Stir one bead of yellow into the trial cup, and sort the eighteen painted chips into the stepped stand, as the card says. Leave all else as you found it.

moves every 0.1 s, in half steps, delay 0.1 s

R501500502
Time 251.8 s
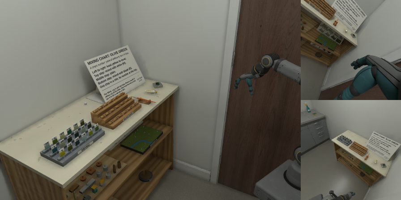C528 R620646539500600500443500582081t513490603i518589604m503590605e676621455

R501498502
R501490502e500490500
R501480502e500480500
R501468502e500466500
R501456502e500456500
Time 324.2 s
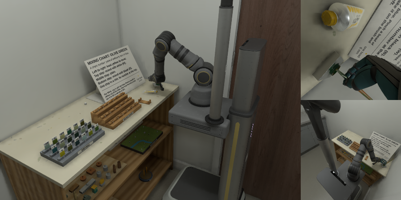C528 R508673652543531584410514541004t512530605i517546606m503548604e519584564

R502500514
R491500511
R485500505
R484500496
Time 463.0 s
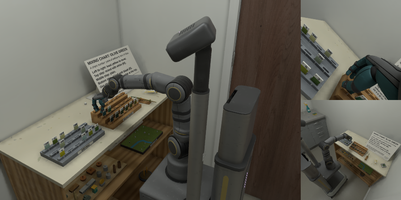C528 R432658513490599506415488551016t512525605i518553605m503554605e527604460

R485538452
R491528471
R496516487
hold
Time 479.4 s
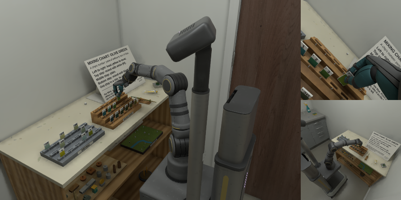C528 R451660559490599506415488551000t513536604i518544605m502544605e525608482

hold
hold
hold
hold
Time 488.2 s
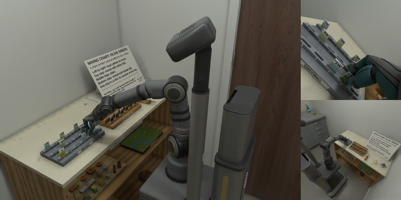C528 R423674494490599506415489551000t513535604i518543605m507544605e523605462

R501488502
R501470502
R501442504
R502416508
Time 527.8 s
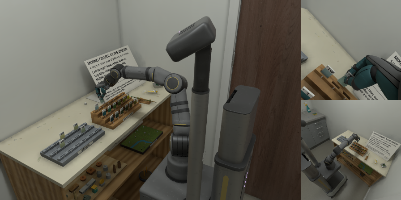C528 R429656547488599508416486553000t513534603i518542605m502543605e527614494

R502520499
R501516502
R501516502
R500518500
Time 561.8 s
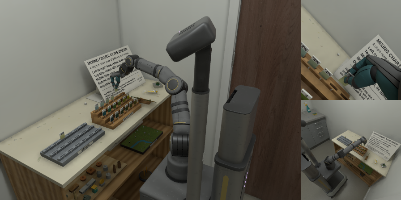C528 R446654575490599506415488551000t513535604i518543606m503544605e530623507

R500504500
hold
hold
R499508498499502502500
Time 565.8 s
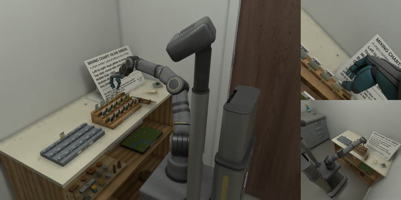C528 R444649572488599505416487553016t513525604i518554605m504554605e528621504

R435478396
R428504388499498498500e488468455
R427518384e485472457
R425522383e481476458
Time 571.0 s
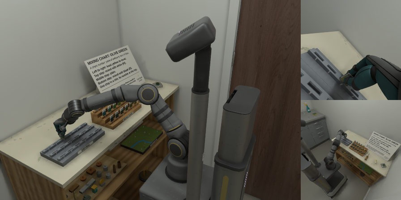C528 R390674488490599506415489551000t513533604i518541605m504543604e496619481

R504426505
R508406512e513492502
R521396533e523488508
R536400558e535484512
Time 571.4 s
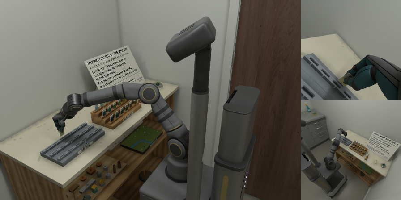C528 R391663489490599506415489551000t513533604i518541605m504543604e498617482

R553420584e551478516
R564444602e560478519
R572464612
R574474618
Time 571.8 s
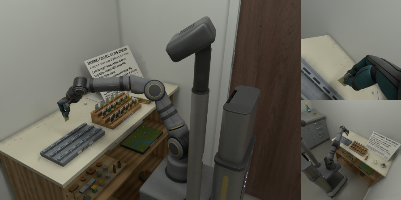C528 R399650501490599506415488551000t513533604i518541605m504543604e507614484

R575478617
R576480619
R576480619
R574480620e545502530
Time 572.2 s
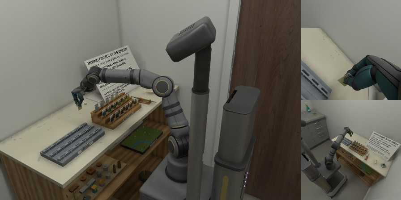C528 R411647520490599506415489551000t513533604i518541605m504543604e516612487

R574480620e540508536
R574480620e537514539
R576482619500500500500e531518541
R576482619e525522542
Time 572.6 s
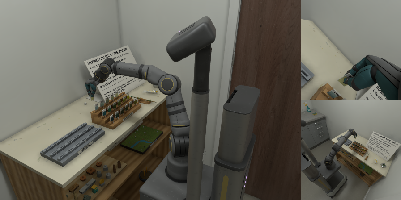C528 R423644539490599506415488551000t513533604i518541605m504543604e522614493

R576480619e520526546
R576480619e515532548
R574480620e503540551
R574484620
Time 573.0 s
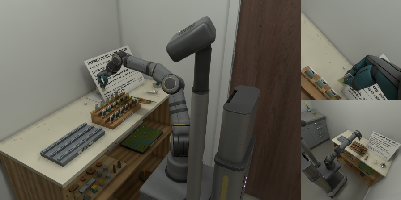C528 R434641556490599506415488551000t513533604i518541605m504543604e524617499

R574494618
R572510612t505531482
R560546595
R545578572
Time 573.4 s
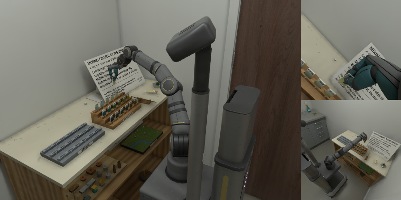C528 R447640577490599506415488551000t513533604i518541605m504543604e522627509

R528590544
R515580521
R504552505
hold
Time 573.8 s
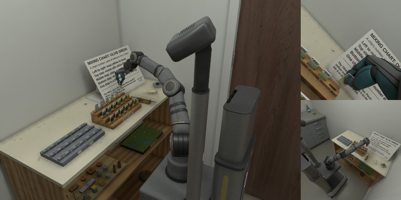C528 R452653584490599506415489551000t513533604i518541605m504543605e528628511

hold
R500502500
hold
hold
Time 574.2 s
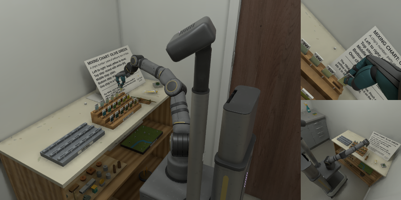C528 R452655584490599506415488551000t513533604i518541605m504543605e528628511

R498508501498508499500
R496516501495514497500
R496522501495514497500
R498520501
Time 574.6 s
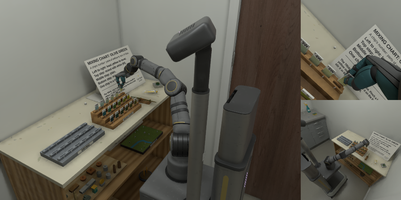C528 R452657584491599505417490555000t513533604i518541605m504543605e528628511

R498518501
R498516501
R500516500
R500518500
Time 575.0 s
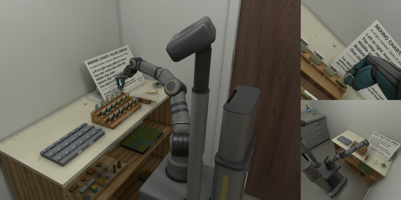C528 R451660585492600504418491557000t513533604i518541605m504543605e528628511

R500514500
hold
hold
hold
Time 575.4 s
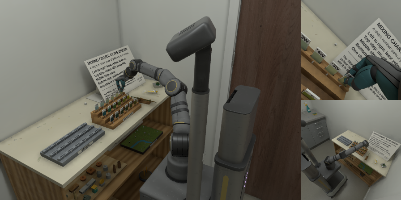C528 R451662585492600504418491557000t513533604i518541605m504543605e529628511

hold
R500504500
R500508500t504524488i498483491m500493496
R500508500t501509497i499494498m500497499
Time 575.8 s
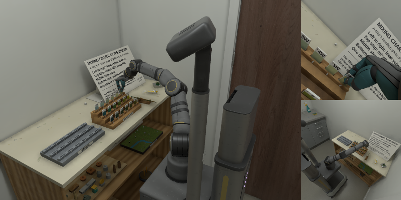C528 R452662585492600504418491557000t513533604i518541605m504543605e529628511

Rt500499500i500501500m500501500
Rt500499500
Rt500499499i500501500m500502499
Rt500499499i500503500m500503500
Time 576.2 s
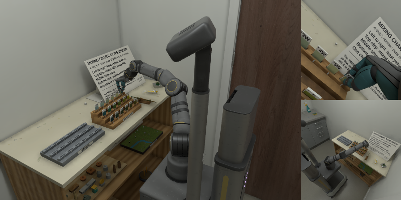C528 R452663585492600504418491557000t512530604i518542605m504544605e529628511

Rt500496499i500510501m500506500
Rt501493500i501516500m500508501
Ri500517500
Rt500498501i500510499
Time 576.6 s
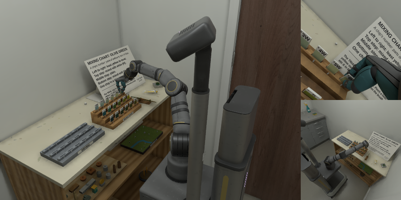C528 R452663585492600504418491557013t513525603i518550607m504551605e529628511

Rt500501501i500501499m500502500
hold
hold
hold
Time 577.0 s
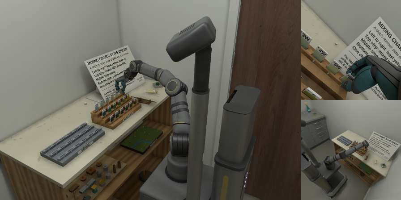C528 R452663585492600504418491557017t513524605i518555605m503554605e529628511

hold
R500478500
R501456498
R517432488e505488490
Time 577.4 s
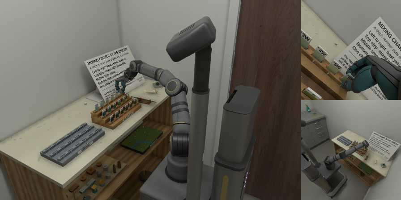C528 R452662585492600504418491557017t513525605i518554605m503554605e528628511

R538424474498500499500t500497500i500503500m500503500
R568434456497498497500t500492500i500508500m500509500
R592450438496494493500t500486500i500513500m500514500
R609470427497492490500t500483500i500517500m500517500
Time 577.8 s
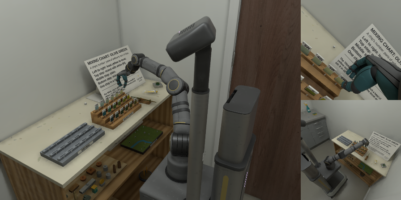C528 R458651580492600503418492556026t513520605i518559605m503559605e535622505

R616480421495492491500t500482500i500518500m500517500
R616486421495494491500t500481500i500518500m500518500e581456408
R612488422495494491500t500482498i500514499m500517500
R597490433495494491500
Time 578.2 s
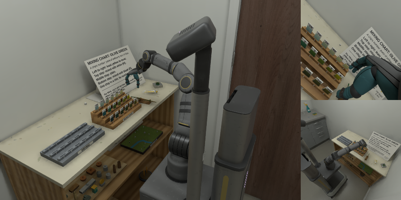C528 R477647568496600502416496553071t513498605i518581606m503581605e548614491

R576492448i500506499
R546496467
R524498482
hold
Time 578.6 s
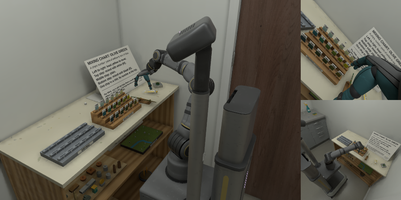C528 R489646560499600501414499552081t513490603i518589604m503589605e553612482

hold
hold
hold
hold
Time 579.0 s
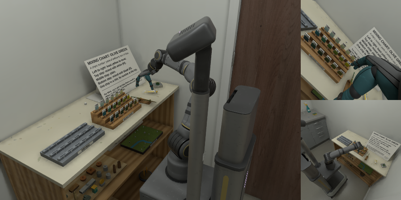C528 R489646559500600500414500551081t513489603i518589604m503589605e553612482

hold
hold
hold
hold
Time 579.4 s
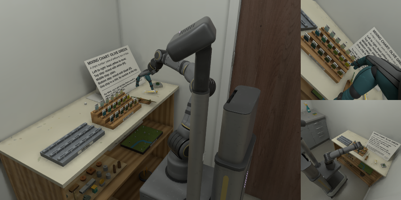C528 R489646559500600500414500552081t513489603i518589604m503589605e553612482

hold
hold
hold
hold
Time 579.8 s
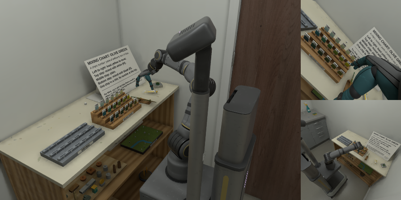C528 R489646559500600500414500552081t513489603i518589604m503589605e553612482

hold
hold
hold
hold
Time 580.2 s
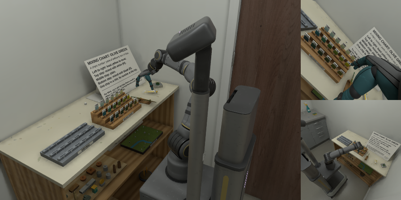C528 R489646559500600500414500552081t513489603i518589604m503589605e553612482

done
